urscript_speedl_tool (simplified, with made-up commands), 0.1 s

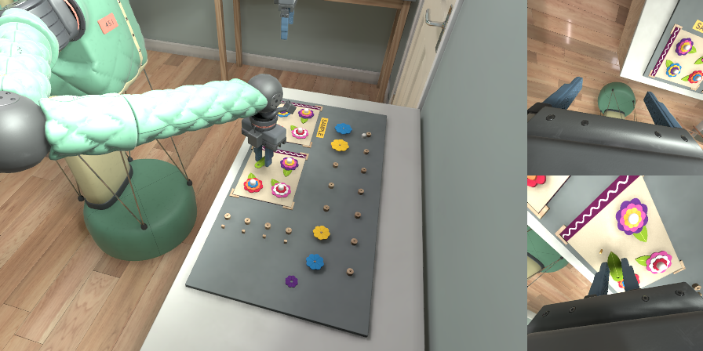R 3 681 715, 0 100 0, 78 0 -63, 23. L 81 531 1192, 0 100 0, -21 0 -98, 110. Camera 739, 0 72 69, 100 0 0

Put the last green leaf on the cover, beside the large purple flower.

right: speedl(in_tool([0.000, -0.002, 0.008, 0.00, 0.00, 0.31]), a=5)
right: rq_move(204)
left: speedl(in_tool([0.000, 0.001, 0.000, 0.00, 0.00, 0.00]), a=5)
left: rq_move(0)
